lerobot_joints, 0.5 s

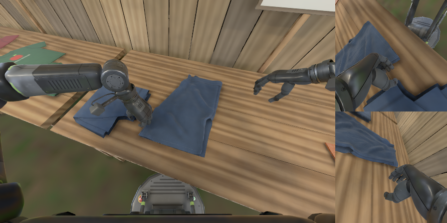R joints 41 76 -14 101 97 -78 -24, 464 -408 914, 0 0 -100, 76 65 0, 44, tips 14 18 125, 21 76 126, 4 77 125, -12 77 121, -27 78 109. L joints 107 42 -101 118 102 -72 -42, 384 133 841, 17 36 -92, 38 83 40, 31, tips 15 -24 124, 21 -70 125, 4 -70 125, -12 -71 122, -27 -72 109. Torso joints 192. Base. Head 0 47. Camera 145 -2 1263, 56 0 -83, 0 -100 0
{"right_j1.pos": 41.5, "right_j2.pos": 75.8, "right_j3.pos": -13.9, "right_j4.pos": 101.0, "right_j5.pos": 96.5, "right_j6.pos": -77.7, "right_j7.pos": -24.3, "right_grip.pos": 46, "right_thumb_x.pos": 14.4, "right_thumb_y.pos": 17.5, "right_thumb_z.pos": 124.6, "right_index_x.pos": 21.0, "right_index_y.pos": 76.1, "right_index_z.pos": 125.7, "right_middle_x.pos": 4.2, "right_middle_y.pos": 76.5, "right_middle_z.pos": 124.8, "right_ring_x.pos": -12.3, "right_ring_y.pos": 76.7, "right_ring_z.pos": 121.4, "right_little_x.pos": -27.5, "right_little_y.pos": 78.5, "right_little_z.pos": 109.4, "left_j1.pos": 107.3, "left_j2.pos": 42.4, "left_j3.pos": -100.8, "left_j4.pos": 118.0, "left_j5.pos": 102.4, "left_j6.pos": -72.4, "left_j7.pos": -41.9, "left_grip.pos": 32, "left_thumb_x.pos": 15.0, "left_thumb_y.pos": -23.8, "left_thumb_z.pos": 124.1, "left_index_x.pos": 20.6, "left_index_y.pos": -69.7, "left_index_z.pos": 125.4, "left_middle_x.pos": 4.2, "left_middle_y.pos": -69.9, "left_middle_z.pos": 125.2, "left_ring_x.pos": -12.3, "left_ring_y.pos": -70.8, "left_ring_z.pos": 121.5, "left_little_x.pos": -27.4, "left_little_y.pos": -72.4, "left_little_z.pos": 109.4, "t1.pos": 192.1, "forward.pos": 0.0, "left.pos": 0.0, "turn_left.pos": 0.0, "pan.pos": -0.1, "tilt.pos": 47.1}

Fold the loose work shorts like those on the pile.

{"right_j1.pos": 41.5, "right_j2.pos": 75.8, "right_j3.pos": -13.9, "right_j4.pos": 101.0, "right_j5.pos": 96.5, "right_j6.pos": -77.7, "right_j7.pos": -24.3, "right_grip.pos": 45, "right_thumb_x.pos": 14.3, "right_thumb_y.pos": 17.6, "right_thumb_z.pos": 124.7, "right_index_x.pos": 20.9, "right_index_y.pos": 76.3, "right_index_z.pos": 125.7, "right_middle_x.pos": 4.2, "right_middle_y.pos": 76.3, "right_middle_z.pos": 124.7, "right_ring_x.pos": -12.3, "right_ring_y.pos": 77.1, "right_ring_z.pos": 121.8, "right_little_x.pos": -27.0, "right_little_y.pos": 78.9, "right_little_z.pos": 108.9, "left_j1.pos": 107.6, "left_j2.pos": 48.1, "left_j3.pos": -95.2, "left_j4.pos": 113.4, "left_j5.pos": 112.5, "left_j6.pos": -74.4, "left_j7.pos": -49.5, "left_grip.pos": 33, "left_thumb_x.pos": 15.1, "left_thumb_y.pos": -23.2, "left_thumb_z.pos": 124.3, "left_index_x.pos": 20.6, "left_index_y.pos": -69.4, "left_index_z.pos": 125.4, "left_middle_x.pos": 4.2, "left_middle_y.pos": -69.1, "left_middle_z.pos": 125.2, "left_ring_x.pos": -12.3, "left_ring_y.pos": -70.8, "left_ring_z.pos": 121.5, "left_little_x.pos": -27.3, "left_little_y.pos": -72.8, "left_little_z.pos": 109.4, "t1.pos": 192.1, "forward.pos": -0.1, "left.pos": 0.0, "turn_left.pos": 0.0, "pan.pos": 0.0, "tilt.pos": 47.1}
